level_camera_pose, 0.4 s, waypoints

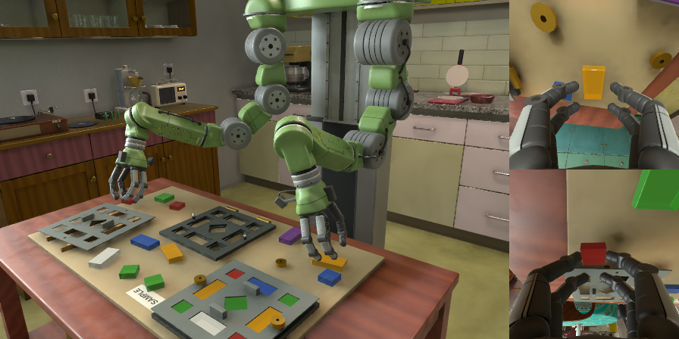R -411 434 1131, -20 91 -36, 88 0 -48, 31, tips 18 -24 146, 18 23 147, -18 16 145, -18 -16 145. L 150 428 769, 30 94 -17, 49 0 87, 45, tips 18 31 147, 18 -30 147, -18 -30 147, -18 30 147. Base. Camera 480, -1 30 95, 100 3 0
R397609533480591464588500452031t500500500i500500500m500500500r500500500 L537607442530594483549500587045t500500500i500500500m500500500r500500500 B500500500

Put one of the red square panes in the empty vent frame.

R409604521479591465586500449016t500504499i500493499m500501500r500499500 L537607442530594483549500587046t500501500
